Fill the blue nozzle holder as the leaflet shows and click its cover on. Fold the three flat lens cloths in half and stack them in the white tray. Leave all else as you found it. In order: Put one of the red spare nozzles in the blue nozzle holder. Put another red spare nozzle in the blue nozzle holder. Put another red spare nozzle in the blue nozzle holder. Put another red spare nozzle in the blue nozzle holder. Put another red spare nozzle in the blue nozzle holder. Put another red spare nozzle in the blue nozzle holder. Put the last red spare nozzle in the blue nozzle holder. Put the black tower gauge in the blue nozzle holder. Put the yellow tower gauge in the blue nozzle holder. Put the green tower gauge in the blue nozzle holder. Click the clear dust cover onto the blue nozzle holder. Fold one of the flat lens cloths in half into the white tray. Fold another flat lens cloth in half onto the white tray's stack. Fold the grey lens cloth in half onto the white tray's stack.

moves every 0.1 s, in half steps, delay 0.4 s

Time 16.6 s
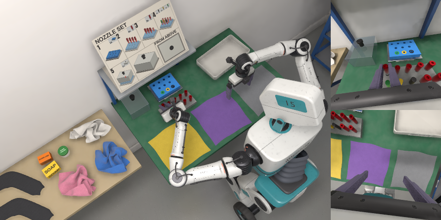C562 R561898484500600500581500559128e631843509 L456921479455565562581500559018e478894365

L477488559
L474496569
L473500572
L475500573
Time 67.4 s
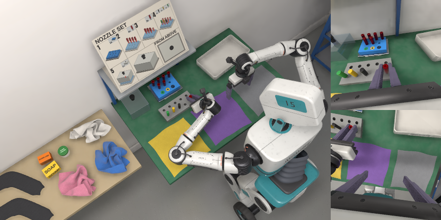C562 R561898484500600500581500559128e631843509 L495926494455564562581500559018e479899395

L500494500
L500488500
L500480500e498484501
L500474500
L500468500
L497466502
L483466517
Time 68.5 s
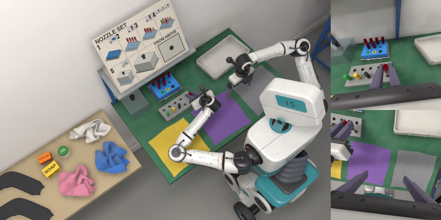C562 R561898484500600500581500559128e631843509 L494918494455564562581500559018e479895396

L444500559
L444498559
L444500559
L446502555
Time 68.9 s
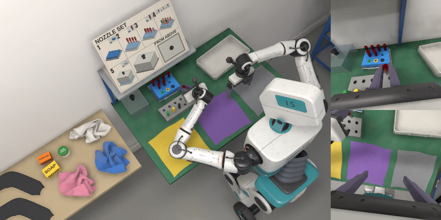C562 R561898484500600500581500559128e631843509 L483915506455565561581500559018e480893401

L452504550
L464510539
L475514526
L487510512
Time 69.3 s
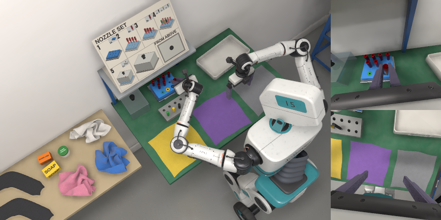C562 R561898484500600500581500559128e631843509 L472915518455565562581500559018e482893406

hold
hold
L500506500
L498510501
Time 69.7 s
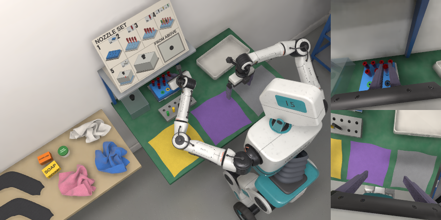C562 R561898484500600500581500559128e631843509 L465917525455565562581500559018e484894412

L498512501
L501512502e500500500
L500516500e498500494
L500520500
L500526500
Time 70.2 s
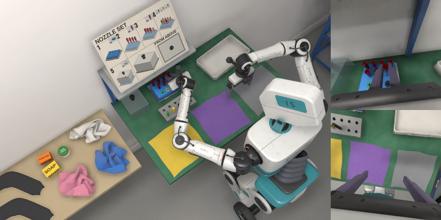C562 R561898484500600500581500559128e631843509 L465918525455564562581500559018e484895412

L500518500
L500514500
L500512500
L500506500
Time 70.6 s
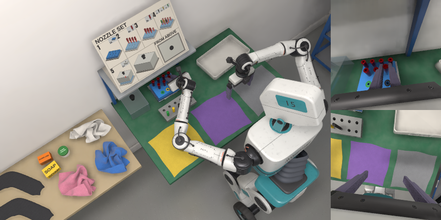C562 R561898483500600500581500559128e631843509 L465921525455564562581500559018e484895411

hold
hold
L500502500500500500510
L500502500500500500507
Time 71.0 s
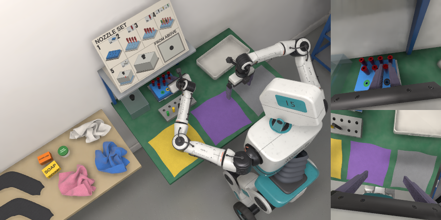C562 R561898484500600500581500559128e631843509 L465924525455564562581500559018e484897411

hold
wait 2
L500496500
L502490499
L502484496
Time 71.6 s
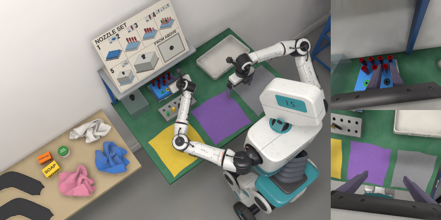C562 R561898484500600500581500559128e631843509 L465925525455564562581500559025e484897411

L504476492
L506472491
L508470491
L508474491
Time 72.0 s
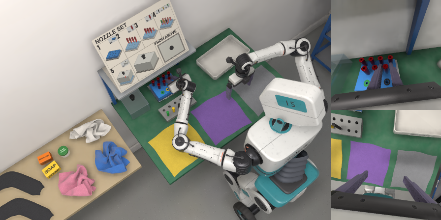C562 R561898484500600500581500559128e631843509 L465924525455564562581500559025e484896411

L505484494
hold
hold
hold
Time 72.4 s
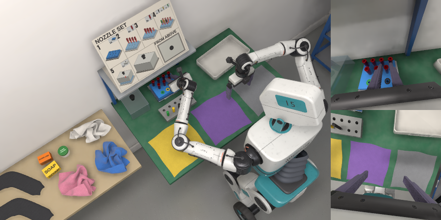C562 R561898484500600500581500559128e631843509 L466918523455564562581500559025e483894410

L504500485
L509500466
L514500448
L519500434e482494446
L521498425e483496436
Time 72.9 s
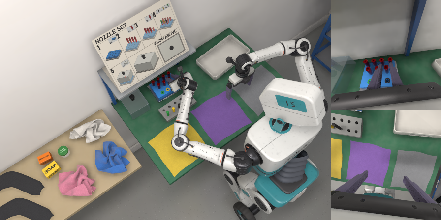C562 R561898484500600500581500559128e631843509 L467916522455564562581500559025e483894409

L521498417e486498433
L523500416
L521500417
L520502423
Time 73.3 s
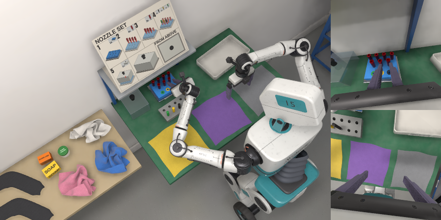C562 R561898484500600500581500559128e631843509 L470916512455564562581500559025e480894401

L521506430
L519512449
L516522468
L509528486
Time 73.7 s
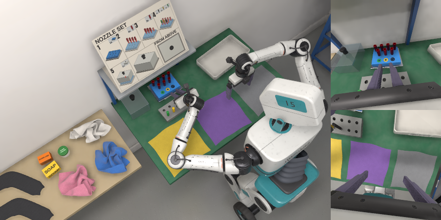C562 R561898484500600500581500559128e631843509 L474916494455563563581500559025e477894385

L502530496
L500530500
L501526502
L500520500
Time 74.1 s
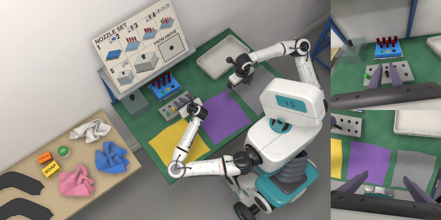C562 R561898484500600500581500559128e631843509 L478918482455564562581500559025e477895375

L500512500
L500506500
hold
hold
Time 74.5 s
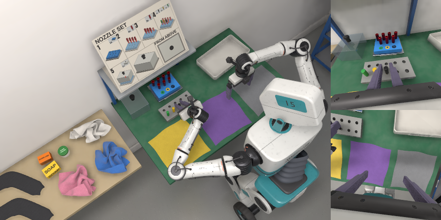C562 R561898484500600500581500559128e631843509 L479925482455564562581500559025e477897374

L500502500500500500493
hold
L500500500
L500498500500500500493
hold
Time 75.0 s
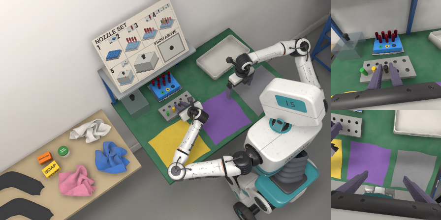C562 R561898484500600500581500559128e631843509 L479926482455564562581500559025e478898374

L500500500500500500495
hold
L500500500500500500495
hold
